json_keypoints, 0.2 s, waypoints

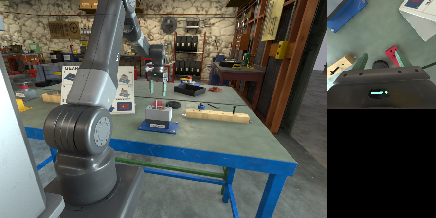R 636 -74 116, 0 0 -100, 47 88 0, 81. Base. Camera -264 -262 367, 92 15 -36, 17 -98 2
{"arm": {"points": [636.8, -74.3, 236.4, 612.8, -118.8, 116.4, 659.9, -29.7, 116.3]}, "base": [0.0, 0.0, 0.000]}

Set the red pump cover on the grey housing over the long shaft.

{"arm": {"points": [686.8, -63.3, 214.9, 675.3, -114.0, 94.9, 697.2, -12.5, 94.9]}}
